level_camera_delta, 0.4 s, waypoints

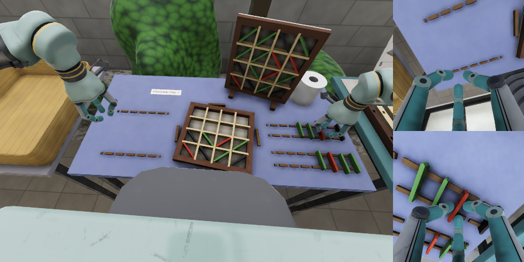R 515 571 372, 0 100 0, 100 0 -6, 21, tips 0 -18 147, 16 9 146, -16 9 146. L -300 424 340, 0 100 0, 99 0 14, 21, tips 0 18 147, 17 -9 147, -16 -9 147. Base. Camera 600, 0 84 54, 100 0 0

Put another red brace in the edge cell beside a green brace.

R500507500500500500499t500502500i498499500m502499500 L500500500500500500499i500500500m500500500 B500500500
